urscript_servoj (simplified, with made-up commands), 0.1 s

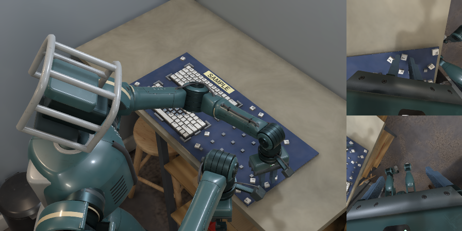R joints 120 41 -95 109 -63 97 -111, 390 -146 289, 0 0 -100, 0 -100 0, 110. L joints 65 26 -64 78 65 -98 -25, 536 150 39, 0 0 -100, -94 -35 0, 24. Torso joints 372. Base. Camera 385 -846 1395, -8 68 -72, 100 4 -7
right: servoj([2.0992, 0.7092, -1.6528, 1.8937, -1.1061, 1.6923, -1.9440])
right: rq_move(0)
left: servoj([1.1306, 0.4547, -1.1203, 1.3628, 1.1340, -1.7132, -0.4303])
left: rq_move(199)
set_torso([0.372])
set_base([0.000, 0.000, 0.0000])

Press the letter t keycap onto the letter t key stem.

left: servoj([1.1157, 0.4520, -1.1262, 1.3502, 1.1228, -1.6932, -0.4384])
set_base([0.000, 0.000, 0.0004])
